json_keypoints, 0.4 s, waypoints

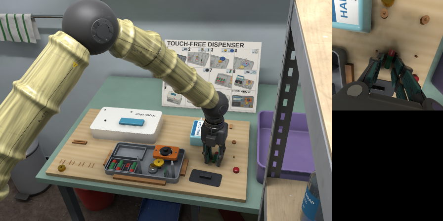R 574 -790 41, 0 0 -100, -33 -95 0, 30. Base. Camera -252 -736 866, 80 10 -59, 6 -99 -8
{"arm": {"points": [574.3, -790.2, 161.0, 582.3, -766.4, 41.0, 566.0, -813.8, 41.0]}, "base": [0.0, 0.0, 0.000]}

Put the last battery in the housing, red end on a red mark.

{"arm": {"points": [573.1, -790.5, 160.8, 578.3, -777.8, 40.9, 569.9, -802.5, 40.8]}, "base": [0.7, 0.1, 0.000]}
